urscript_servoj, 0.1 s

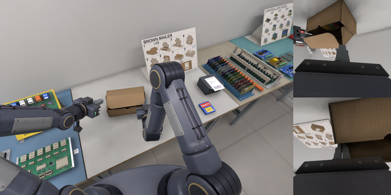R joints -20 72 -7 121 20 -94 172, 531 -86 898, 99 -2 -11, 2 100 2, 2. L joints 23 28 17 127 -44 -21 171, 503 144 971, 69 -47 -55, 58 81 3, 0. Torso joints 538. Base. Head -10 52. Camera 47 -13 1545, 61 -11 -79, -17 -98 0
servoj([-0.3481, 1.2505, -0.1243, 2.1129, 0.3476, -1.6396, 2.9986]) # right
rq_move(250) # right
servoj([0.3982, 0.4840, 0.2938, 2.2161, -0.7627, -0.3733, 2.9926]) # left
rq_move(255) # left
set_torso([0.538])
set_base([0.000, 0.000, 0.0000])
set_head([-0.1753, 0.9064])

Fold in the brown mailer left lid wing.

servoj([-0.3480, 1.2505, -0.1238, 2.1128, 0.3479, -1.6444, 3.0011]) # right
rq_move(255) # right
servoj([0.6774, 0.5411, 0.7062, 2.1095, -0.8988, -0.0320, 3.0291]) # left
set_torso([0.537])
set_base([0.000, 0.000, -0.0005])
set_head([-0.1774, 0.9066])
